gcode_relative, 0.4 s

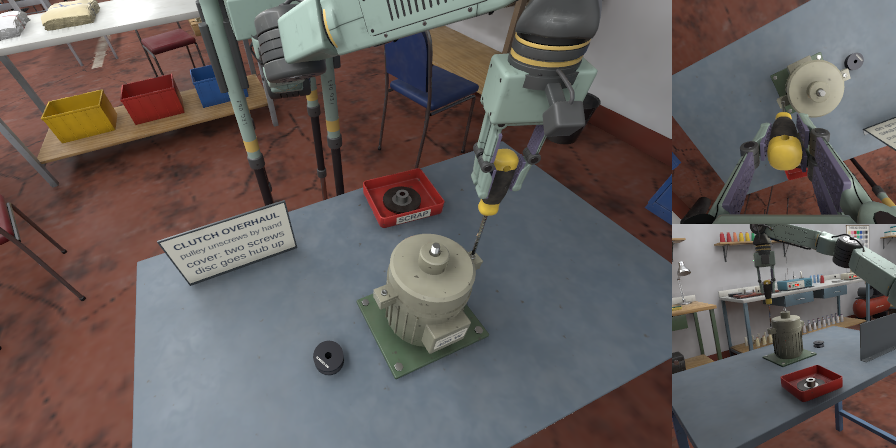R 815 166 333, 0 0 -100, -36 -93 0, 31. Base. Camera 1074 -124 628, -66 16 -74, 32 95 -8

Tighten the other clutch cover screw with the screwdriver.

G91 G1 X2.4 Y-1.3 Z0.3 A0.2 B-0.2 C47.8 S21.7
